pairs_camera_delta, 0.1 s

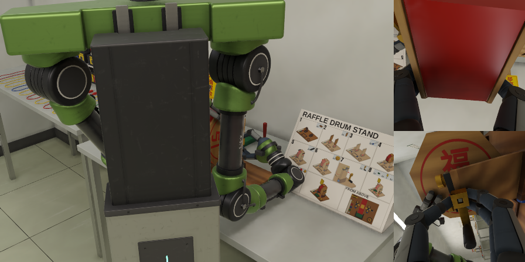R 161 40 1619, -70 -25 67, -6 95 29, 17, tips 0 -16 142, 12 18 146, -12 18 147. L 67 -54 1663, 52 46 72, -68 -28 67, 81, tips 0 48 144, 12 -49 147, -12 -49 147. Base. Camera 905, -3 -90 -43

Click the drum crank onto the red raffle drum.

R: position x=+2 y=+2 z=+0 rotation rx=+0.0 ry=+0.0 rz=+0.1 grip=-15 thumb thumb_x=+0 thumb_y=+38 thumb_z=-24 index index_x=+0 index_y=-35 index_z=-18 middle middle_x=+0 middle_y=-36 middle_z=-19 | L: position x=-4 y=-2 z=+3 rotation rx=+0.5 ry=-0.3 rz=+0.5 grip=+3 thumb thumb_x=+0 thumb_y=+3 thumb_z=+0 index index_x=+0 index_y=-2 index_z=+0 middle middle_x=+0 middle_y=-2 middle_z=+0 | base forward=+0 left=+0 turn_left=+0.0
